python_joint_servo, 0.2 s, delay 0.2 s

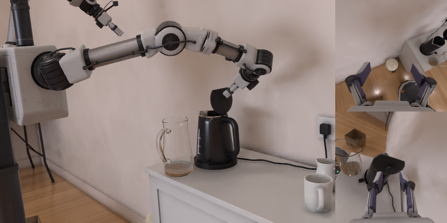R joints 112 38 42 41 -91 31, 658 -449 1121, 19 84 -51, 90 6 43, 43. L joints 170 9 105 24 -29 132, 598 231 1352, 61 -30 -73, -44 -90 0, 96. Torso joints 742. Camera -404 -1496 1361, 57 79 -20, 80 -60 -7
right.servo_j([1.952, 0.655, 0.740, 0.717, -1.590, 0.534])
right.gripper.move(0.043)
left.servo_j([2.971, 0.149, 1.828, 0.423, -0.512, 2.305])
left.gripper.move(0.096)
torso.move(0.742)

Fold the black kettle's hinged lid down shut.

right.servo_j([1.957, 0.621, 0.839, 0.746, -1.513, 0.498])
